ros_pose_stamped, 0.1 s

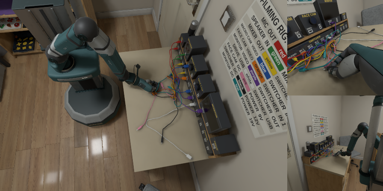R 250 554 16, -28 79 -55, 94 33 0, 0, tips 16 37 124, 16 58 125, 6 44 64. Base. Camera 703 352 996, -37 10 -92, 17 98 4
pose: {position: {x: 0.2498, y: 0.5543, z: 0.0163}, orientation: {x: -0.508, y: -0.718, z: -0.274, w: 0.388}}
gripper: {position: 0.0000}
thumb: {thumb_x: 0.0155, thumb_y: 0.0371, thumb_z: 0.1239}
index: {index_x: 0.0158, index_y: 0.0583, index_z: 0.1248}
middle: {middle_x: 0.0063, middle_y: 0.0441, middle_z: 0.0639}
base: {forward: 0.0000, left: 0.0000, turn_left: 0.000}

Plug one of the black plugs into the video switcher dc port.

pose: {position: {x: 0.2503, y: 0.5504, z: 0.0412}, orientation: {x: -0.507, y: -0.718, z: -0.274, w: 0.389}}
gripper: {position: 0.0004}
thumb: {thumb_x: 0.0159, thumb_y: 0.0464, thumb_z: 0.1208}
index: {index_x: 0.0173, index_y: 0.0490, index_z: 0.1217}
middle: {middle_x: 0.0063, middle_y: 0.0448, middle_z: 0.0630}
